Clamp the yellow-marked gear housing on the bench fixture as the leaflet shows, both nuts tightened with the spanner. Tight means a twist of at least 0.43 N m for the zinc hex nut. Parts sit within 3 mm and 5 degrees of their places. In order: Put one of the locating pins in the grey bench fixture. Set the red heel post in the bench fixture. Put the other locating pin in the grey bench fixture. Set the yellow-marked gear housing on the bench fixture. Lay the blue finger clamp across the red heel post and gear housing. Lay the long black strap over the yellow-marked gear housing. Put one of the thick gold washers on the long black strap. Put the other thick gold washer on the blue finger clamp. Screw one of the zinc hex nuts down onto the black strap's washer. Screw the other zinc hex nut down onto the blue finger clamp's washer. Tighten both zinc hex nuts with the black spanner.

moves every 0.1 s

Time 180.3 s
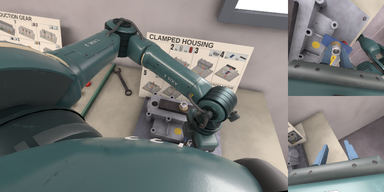C552 R626593269538571560584501445047e617543164 L539616290499600495492495400024e484552342 E538552

L501503498498556496500
L501502498498556496500
L501502498498555497500
L501502498498555497500
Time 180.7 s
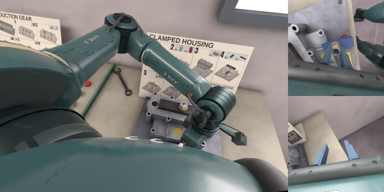C552 R626593269538571560584501445047e618543164 L540616290500600495423497436024e484549342 E538552

L501502498498555497500
L501502498498556496500
L501502498499556496500
L501502498499555496500
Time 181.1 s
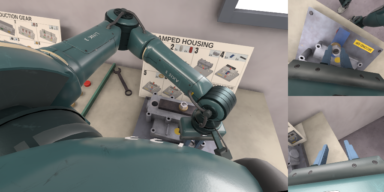C552 R626593269538571560584501445047e617543164 L540616290499600494401500511023e485546342 E538552

L501502498499555495500
L501502498499555495500e503491500
L501502498499555495500
L501501498498556495500
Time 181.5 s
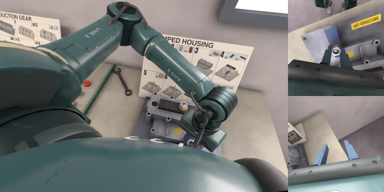C552 R626593269538571560584501445047e617543164 L540616290498600494438503579023e487543342 E538552

L501501498498555495500
L501501498498555495500
L500501498498555495500
L500501498497552495500
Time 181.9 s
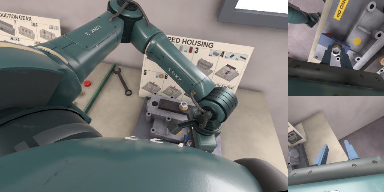C552 R626593269538571560584501445047e617543164 L540616290499600495514505599024e488541342 E538552

L500501498498533497500
L500501498498513499500
hold
hold
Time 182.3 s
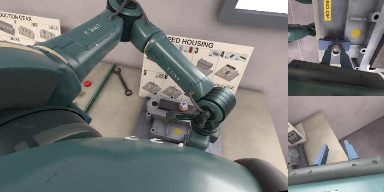C552 R626593269538571560584501445047e617543164 L540616290500600495542505591024e487540342 E538552

L500501498498500500511
hold
hold
hold
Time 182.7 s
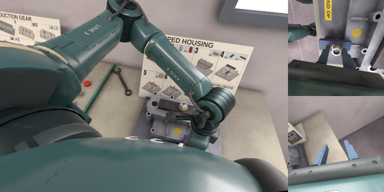C552 R626593269538571560584501445047e617543164 L540617290500600494542506591035e487540342 E538552

L500500500500496501500
L500500500500478502500
L501500500500458503500
L500500500500447504500e498502501
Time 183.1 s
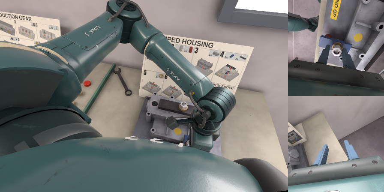C552 R626593269538571560584501445047e617543164 L540617290500600493512507599035e487542342 E538552

L500500500500445504500
L500500500501445504500
L500500500500445504500
L500500500500445504500
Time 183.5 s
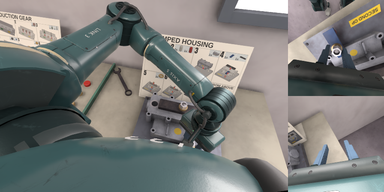C552 R626593269538571560584501445047e617543164 L540617290500600493437505577035e486543342 E538552

L500500501500445504500
L500500500501445504500
L500500500501445504500
L500500500500445504500e498505500
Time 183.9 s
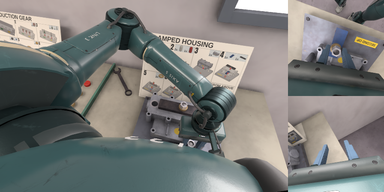C552 R626593269538571560584501445047e617543164 L540617290500600493400500508035e485547342 E538552

L500500500500445503500
L500500500500445503500
L500500500500445504500
L500500500500445504500
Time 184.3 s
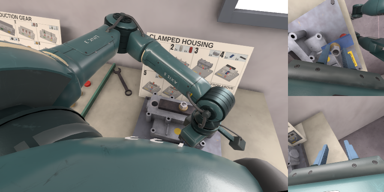C552 R626593269538571560584501445047e617543164 L540617290500600493425495434035e484550342 E538552

L500500500501445504500e500505499
L500500500500445504500
L501500500500446504500
L500500500500446504500
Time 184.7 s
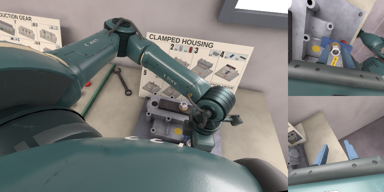C552 R626593269538571560584501445047e617543164 L540617290500600493496493400035e483553342 E538552

L500500500501445504500
L500500500500445504500
L500500499500445504500e498507499
L500500500500445504500
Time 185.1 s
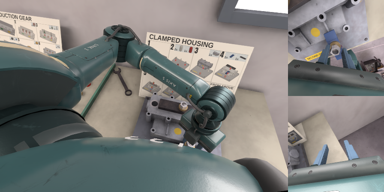C552 R626593269538571560584501445047e617543164 L540617290500600493569495428035e482557341 E538552

L500500500500445504500
L500500500500445504500
L500500500500448504500
L500500500501468503500
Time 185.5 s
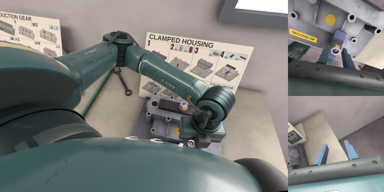C552 R626593269538571560584501445047e617543164 L540617290500600493600500499035e481561340 E538552

L500501500501488501500
hold
L500500500
L500499500500501500465
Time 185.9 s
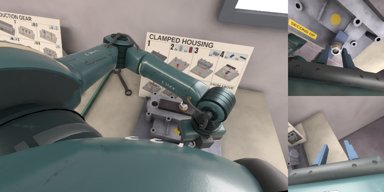C552 R626593269538571560584501445047e617543164 L540617290500600494600501509035e481562340 E538552

L500498501503501500500
L499498502506501500500
L499498502505501500500
L500498502502504500500
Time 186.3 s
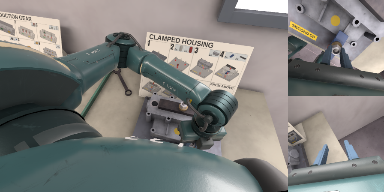C552 R626593269538571560584501445047e617543164 L539616290500600499600500507023e482561339 E538552

L500499501501523500500e503491502
L500499501501543499500
L500499501501553499500
L500499501500555499500
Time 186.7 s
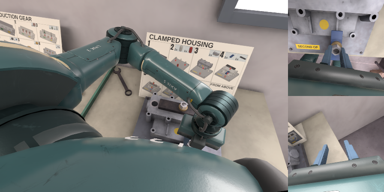C552 R626593269538571560584501445047e617543164 L539617290500600499586500449023e484557340 E538552

L500499501500555499500
L500498501500555499500
L501498501500555499500
L501498501499555499500
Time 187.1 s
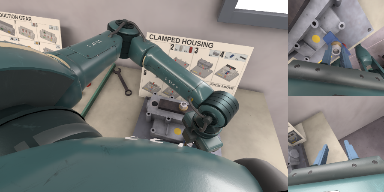C552 R626593269538571560584501445047e617543164 L539617290499600500533500406023e485553341 E538552

L501498500499555499500
L501498500499555499500e503485502
L501498500499556499500
L501498500499555499500
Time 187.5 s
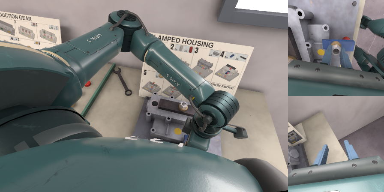C552 R626593269538571560584501445047e617543164 L539616291499600501446500416023e487548341 E538552

L500498500499556499500
L500498499499555499500
L500498499499554500500
L500498499499555500500
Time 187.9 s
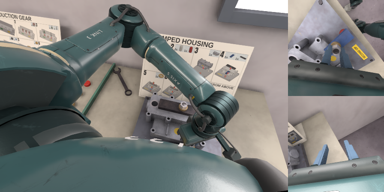C552 R626593269538571560584501445047e617543163 L539616290500600501402500481023e488544341 E538552

L500498499499556500500
L499498499499555500500
L499498499499554500500
L499498499499555500500
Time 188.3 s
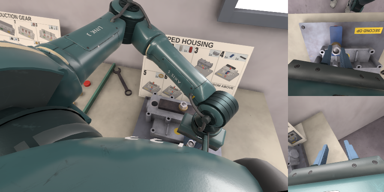C552 R626593269538571560584501445047e617543163 L539616290501600500418500557023e488541341 E538552

L499498499499556500500
L498498499499556501500
L498498500499555501500e503489499
L498498500499555500500
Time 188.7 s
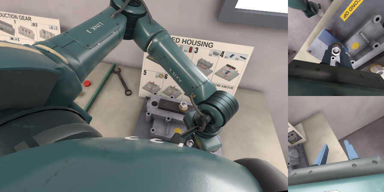C552 R626593269538571560584501445047e617543164 L540616290501600500485500599023e489538341 E538552

L498498500500555500500
L498498500500551500500
L498498500500532500500
hold
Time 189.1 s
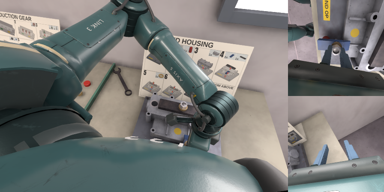C552 R626593269538571560584501445047e617543164 L540617290500600500542500591023e490536340 E538552

L498498501500502501500
hold
hold
L498498501500499500512
